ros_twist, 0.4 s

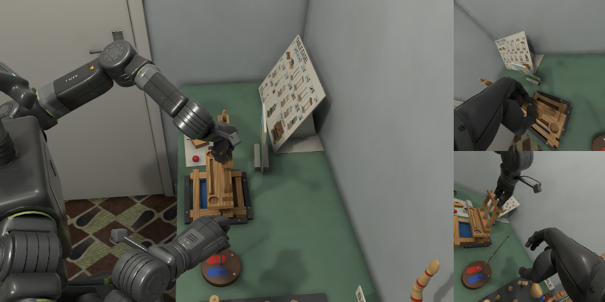R 372 -314 310, 38 18 -91, 82 38 42, 46, tips 15 16 124, 24 77 125, 6 77 125, -10 40 66, -21 39 59. L 518 -59 275, 0 -3 -100, -84 -54 1, 0, tips 17 -35 107, 19 -56 108, 7 -44 67, -10 -41 60, -22 -41 55. Base. Camera 228 -727 1021, 28 65 -71, 91 -40 0

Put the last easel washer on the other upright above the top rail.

right_twist: {linear: {x: -0.001, y: 0.000, z: 0.000}, angular: {x: 0.00, y: 0.00, z: 0.00}}
right_gripper: {position: 0.046}
right_thumb: {thumb_x: 0.000, thumb_y: 0.000, thumb_z: 0.000}
right_index: {index_x: 0.000, index_y: 0.000, index_z: 0.000}
right_middle: {middle_x: 0.000, middle_y: 0.000, middle_z: 0.000}
right_ring: {ring_x: 0.000, ring_y: 0.000, ring_z: 0.000}
right_little: {little_x: 0.000, little_y: 0.000, little_z: 0.000}
left_twist: {linear: {x: -0.001, y: 0.001, z: -0.005}, angular: {x: 0.00, y: 0.00, z: 0.00}}
left_gripper: {position: 0.000}
left_thumb: {thumb_x: 0.000, thumb_y: 0.000, thumb_z: 0.000}
left_index: {index_x: 0.000, index_y: 0.000, index_z: 0.000}
left_middle: {middle_x: 0.000, middle_y: 0.000, middle_z: 0.000}
left_ring: {ring_x: 0.000, ring_y: 0.000, ring_z: 0.000}
left_little: {little_x: 0.000, little_y: 0.000, little_z: 0.000}
cmd_vel: {linear: {x: 0.000, y: 0.000}, angular: {z: 0.000}}
